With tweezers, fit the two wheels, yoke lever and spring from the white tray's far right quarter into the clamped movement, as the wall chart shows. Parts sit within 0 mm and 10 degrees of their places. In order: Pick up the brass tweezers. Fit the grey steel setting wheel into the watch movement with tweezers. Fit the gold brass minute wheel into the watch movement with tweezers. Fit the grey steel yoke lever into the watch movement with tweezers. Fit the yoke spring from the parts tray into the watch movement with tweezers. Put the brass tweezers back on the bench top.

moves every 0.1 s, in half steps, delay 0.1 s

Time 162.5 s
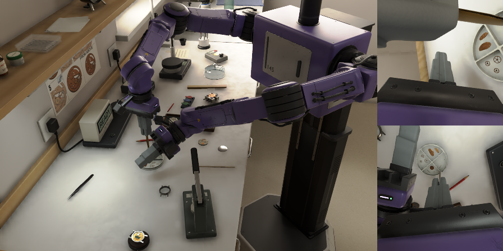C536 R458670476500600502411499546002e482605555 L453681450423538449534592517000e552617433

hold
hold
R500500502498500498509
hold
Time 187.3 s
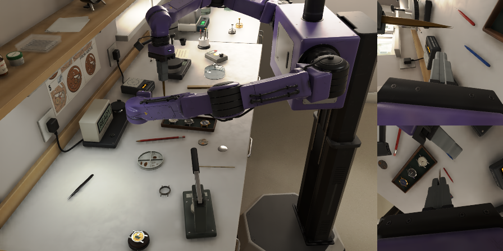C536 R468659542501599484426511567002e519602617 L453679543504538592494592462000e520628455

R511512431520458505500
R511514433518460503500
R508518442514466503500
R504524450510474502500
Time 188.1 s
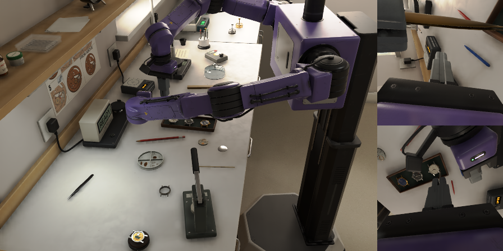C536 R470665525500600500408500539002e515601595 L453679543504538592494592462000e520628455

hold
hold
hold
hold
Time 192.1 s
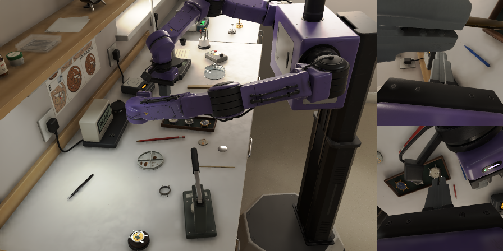C536 R471670524501600500408501539002e515604594 L453679543504538592494592462000e520628455

hold
R500500500500500500490
hold
hold
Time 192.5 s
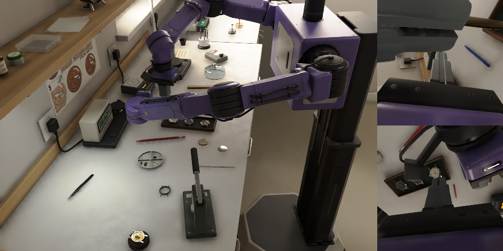C536 R471670524501600501408501539002e515604594 L453679543504538592494592462000e520628455

hold
hold
hold
hold
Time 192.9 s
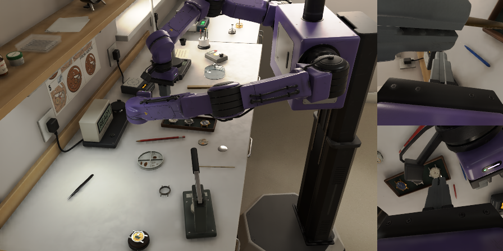C536 R471670524501600501408501539002e515604594 L453679543504538592494592462000e520628455

hold
hold
hold
hold
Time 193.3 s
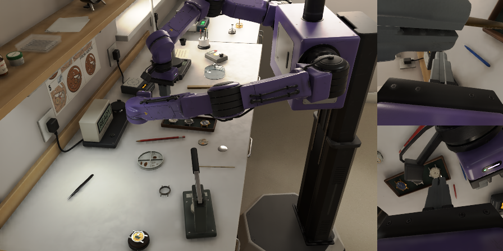C536 R471670524501600501408501539002e515604594 L453679543504538592494592462000e520628455

hold
hold
hold
R500498500
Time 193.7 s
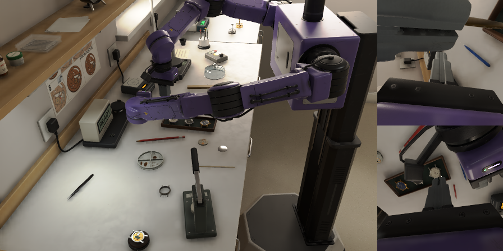C536 R471670524501600501408501539002e515604594 L453679543504538592494592462000e520628455

R500496500500500502500
hold
R498494500
hold
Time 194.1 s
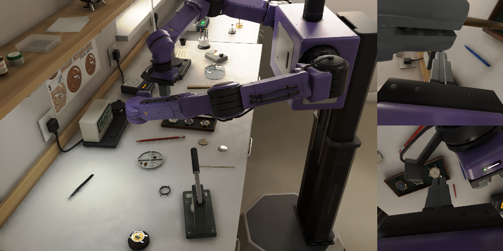C536 R471670524500600501408500539002e515604594 L453679543504538592494592462000e520628455

R496496500
R498498500
hold
hold
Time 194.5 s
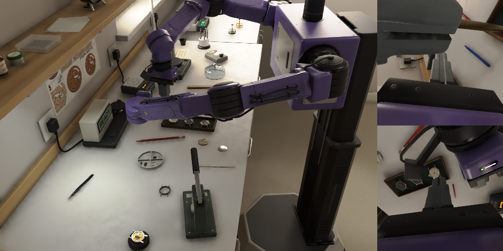C536 R470669524500600501408500539002e515603594 L453679543504538592494592462000e520628455

hold
R500488500
R500478502498500500500 L500498500
R502470512494506500500 L500490498
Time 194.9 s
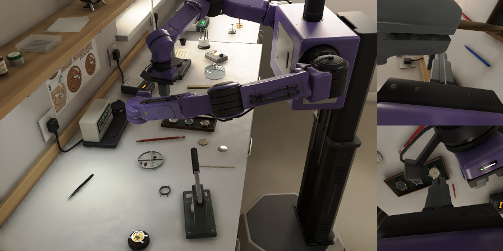C536 R470669524500600501408500539002e515603594 L453679543504538592494592462000e520628455

R505470528490512498500 L500482496
R510476548484522497500 L500476496
R513482566478530495500 L500474494
R515486577472536495500 L500472494
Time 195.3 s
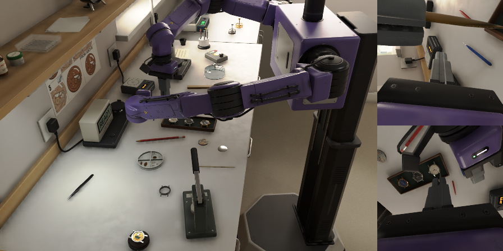C536 R471665528500600495411503545002e516602603 L453677543504538592494592462000e520626454

R517488581470540493500 L500470494
R519490583470540493500 L502470494
R521490583472540493500 L502472494
R521490583472540493500 L502480496
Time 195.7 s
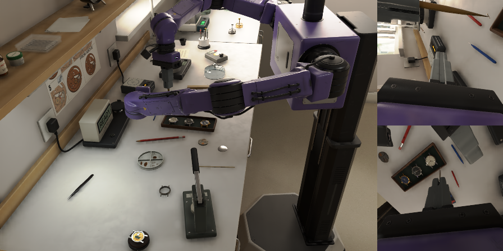C536 R473663538501598481420512559002e519604619 L453673542504538592494592462000e520624452

R523492581472542493500 L502488498
R523494581470542495500
R523494577472540495500
R518496557478528497500
